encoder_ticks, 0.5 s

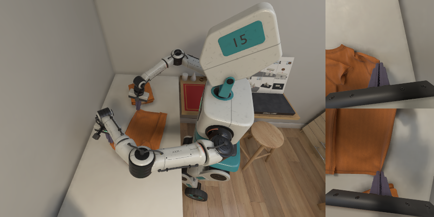R joints 98 17 -109 76 -85 71 -36, 566 -77 824, 15 1 -99, 99 8 15, 3. L joints 103 34 -109 73 98 -75 -47, 603 237 870, 15 1 -99, 99 8 15, 2. Torso joints 288. Base. Camera 197 559 1675, 17 -62 -77, -96 -29 1
3165,2240,806,2914,1078,2850,1637,3,3215,2429,805,2880,3160,1193,1509,2,288,0,0,2048

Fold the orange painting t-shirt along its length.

3206,2286,785,3055,995,2807,1753,3,3314,2500,803,3063,3134,1179,1620,2,288,0,0,2048
